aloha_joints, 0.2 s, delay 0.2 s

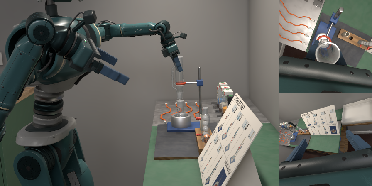R joints -14 53 64 125 -76 91 1, 339 -400 447, 70 48 -53, 40 -88 -27, 110. L joints -9 93 11 103 -97 74 30, 437 505 310, 33 9 -94, 26 -96 0, 38. Torso joints 488. Base. Camera 546 -1320 580, -16 97 -20, 99 15 -6
[-0.164, 1.617, 0.197, 1.806, -1.698, 1.288, 0.532, 0.35, -0.248, 0.930, 1.116, 2.185, -1.333, 1.592, 0.010, 1.00, 0.488, 0.000, 0.000, 0.000]

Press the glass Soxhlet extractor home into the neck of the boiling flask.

[-0.205, 1.626, 0.173, 1.801, -1.707, 1.223, 0.541, 0.00, -0.248, 0.930, 1.116, 2.185, -1.333, 1.592, 0.009, 1.00, 0.488, 0.000, 0.000, 0.000]
